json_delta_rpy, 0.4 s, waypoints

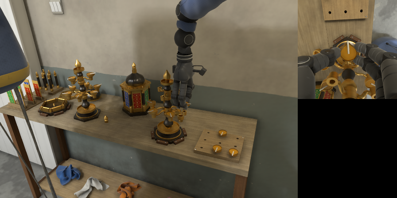R 683 -287 181, -1 -1 -100, -99 -17 1, 25, tips 0 -24 176, 15 23 178, -15 23 177. Camera -69 -799 643, 65 62 -44, 67 -74 -6

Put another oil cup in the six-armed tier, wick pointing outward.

{"arm": {"position": {"x": 2.8, "y": -0.5, "z": -9.0}, "rotation": {"roll": -0.1, "pitch": -0.2, "yaw": 0.0}, "grip": 0.06, "thumb": {"thumb_x": 0.0, "thumb_y": 17.6, "thumb_z": -7.0}, "index": {"index_x": 0.0, "index_y": -12.9, "index_z": -4.8}, "middle": {"middle_x": 0.0, "middle_y": -14.7, "middle_z": -4.9}}}
